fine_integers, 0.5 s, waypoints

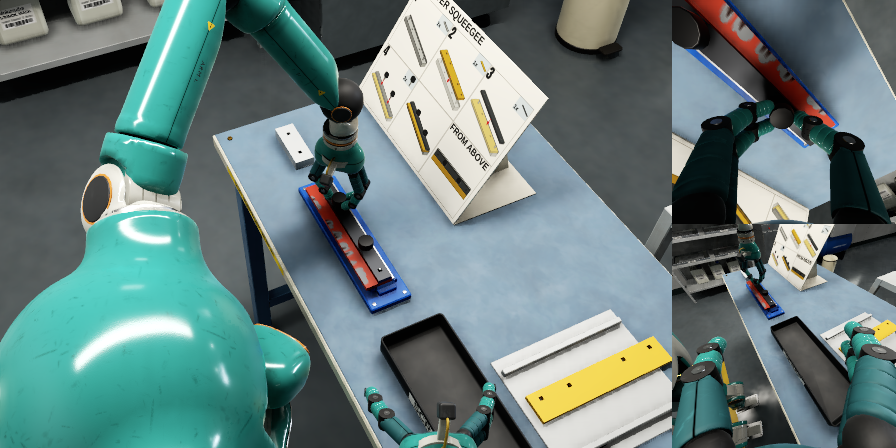R 335 -46 243, 24 86 -45, 96 -26 2, 126, tips 0 -75 146, 12 74 147, -12 74 147. L 335 459 73, -1 1 -100, -82 57 2, 19, tips 0 18 146, 12 -19 147, -12 -17 146. Base. Camera 114 -440 1120, 15 62 -77, 97 -23 1
33474,-4596,24270,-17790,-13740,-11087,12610,0,-7487,14559,1152,7362,14675,-1151,7362,14675,33472,45888,7331,14551,-27776,-246,1864,0,1770,14601,1151,-1865,14694,-1152,-1741,14625,0,0,0

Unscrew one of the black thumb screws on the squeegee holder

33481,-4606,24253,-17791,-13736,-11084,12610,0,-7487,14560,1152,7360,14675,-1152,7360,14675,33494,45888,7409,7476,-30446,-143,2970,0,2384,14635,1151,-2449,14730,-1151,-2237,14601,4,-1,0
